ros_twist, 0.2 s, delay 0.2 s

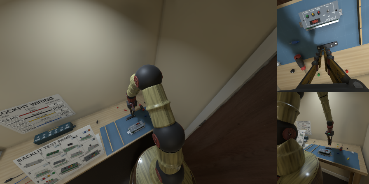R 558 -16 940, 1 0 -100, 16 99 0, 8. Base. Camera 54 157 1774, 64 -30 -71, -43 -90 0

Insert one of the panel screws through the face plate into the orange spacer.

twist: {linear: {x: -0.232, y: -0.099, z: 0.003}, angular: {x: 0.00, y: 0.01, z: -1.84}}
gripper: {position: 0.005}
cmd_vel: {linear: {x: 0.000, y: 0.000}, angular: {z: 0.00}}
